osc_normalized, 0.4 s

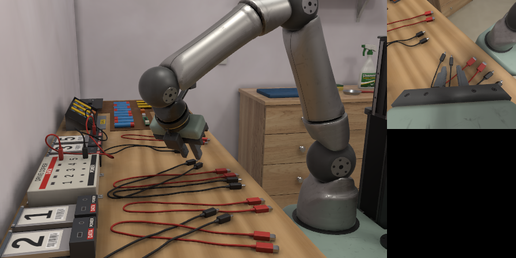R 390 1 52, -37 -53 -77, -82 57 0, 24. Camera 538 867 335, -17 -95 -25, -99 17 0

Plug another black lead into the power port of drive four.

[-0.051, -0.082, -0.065, -0.067, 0.044, -0.096, 0.57]
